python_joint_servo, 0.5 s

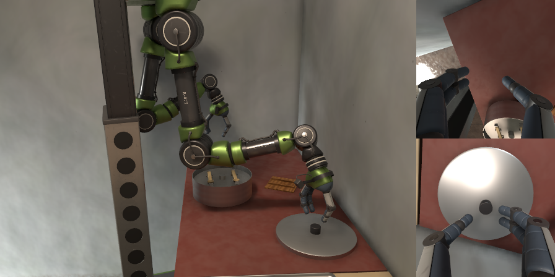R joints 25 -1 106 -31 -80 -128, 431 -447 883, -1 0 -100, -20 98 1, 46, tips 0 -32 145, 12 31 146, -12 31 146. L joints 12 -23 140 21 -95 139, 314 248 964, -14 11 -98, 81 -56 -18, 58, tips 0 38 145, 12 -37 147, -12 -37 147. Torso joints 691. Base. Camera -135 -1310 1448, 24 92 -30, 96 -26 -3
right.servo_j([0.436, -0.019, 1.845, -0.550, -1.398, -2.238])
right.gripper.move(0.046)
right.move_thumb(0.000, -0.032, 0.145)
right.move_index(0.012, 0.031, 0.146)
right.move_middle(-0.012, 0.031, 0.146)
left.servo_j([0.204, -0.400, 2.446, 0.363, -1.657, 2.428])
left.gripper.move(0.058)
left.move_thumb(0.000, 0.038, 0.145)
left.move_index(0.012, -0.037, 0.147)
left.move_middle(-0.012, -0.037, 0.147)
torso.move(0.691)
base.move(0.000, 0.000, 0.000)

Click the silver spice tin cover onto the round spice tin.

right.servo_j([0.435, -0.025, 1.822, -0.559, -1.366, -2.217])
right.gripper.move(0.045)
left.servo_j([0.204, -0.399, 2.445, 0.362, -1.657, 2.429])
left.gripper.move(0.059)
left.move_thumb(0.000, 0.039, 0.145)
